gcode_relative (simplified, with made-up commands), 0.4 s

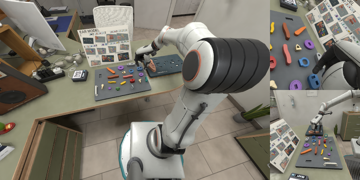R 594 102 94, -2 1 -100, 55 83 -1, 26, tips 21 33 176, 22 99 178, 9 62 105, -14 57 93, -30 55 84. Camera 13 156 602, 56 0 -83, 0 -100 0

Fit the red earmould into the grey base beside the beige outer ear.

G91 G1 X-39.1 Y28.1 Z0.6 A0.1 B-0.3 C-15.8 S20.6
M100 (thumb) 0.3 8.1 -0.4
M100 (index) 0.4 -5.2 -0.4
M100 (middle) 0.1 0.0 1.1
M100 (ring) 0.1 0.0 1.0
M100 (little) -0.6 1.0 -0.2
